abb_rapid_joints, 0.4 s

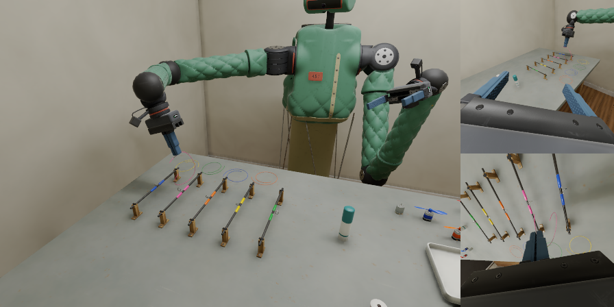R joints 83 66 -78 90 103 -84 -141, 814 -495 947, 6 33 -94, -27 -91 -33, 1. L joints 23 1 8 140 56 -95 144, 627 136 1073, 62 -76 -21, -77 -54 -34, 110. Torso joints 582. Camera 1506 -152 1304, -87 -21 -44, -22 97 -2
T_ROB_R: MoveAbsJ [83.0,66.0,-78.4,89.7,103.0,-84.2,-140.9], vmax, fine, tool0;
T_ROB_R: g_MoveTo 1.0;
T_ROB_L: MoveAbsJ [23.4,0.8,7.9,140.4,55.9,-94.6,144.3], vmax, fine, tool0;
T_ROB_L: g_MoveTo 110.0;
Set_torso [582.4];

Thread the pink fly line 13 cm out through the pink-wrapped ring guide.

T_ROB_R: MoveAbsJ [79.7,63.7,-80.1,87.4,103.5,-81.9,-151.5], vmax, fine, tool0;
T_ROB_R: g_MoveTo 4.1;
T_ROB_L: MoveAbsJ [23.3,0.8,7.9,140.5,55.9,-94.5,144.2], vmax, fine, tool0;
Set_torso [583.5];
